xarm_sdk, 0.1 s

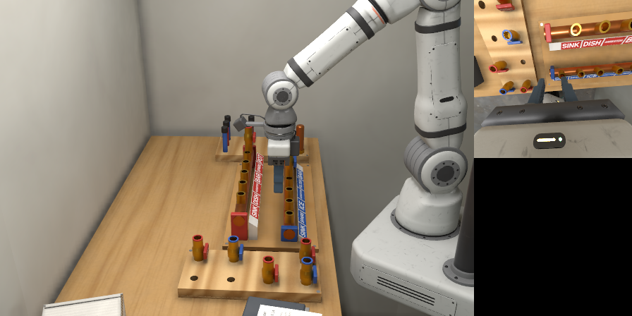R 334 238 169, 1 -1 -100, 54 -84 1, 33. Base. Camera -246 1136 749, 55 -71 -43, -80 -61 -2
arm.set_servo_cartesian([333.8, 237.7, 168.6, 179.5, 0.0, 32.4])
arm.set_gripper_position(254)
base.move(0.0, 0.0, 0.0)

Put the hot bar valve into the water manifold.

arm.set_servo_cartesian([309.5, 286.8, 155.4, 180.0, 0.0, 32.4])
base.move(-0.1, 0.0, 0.0)
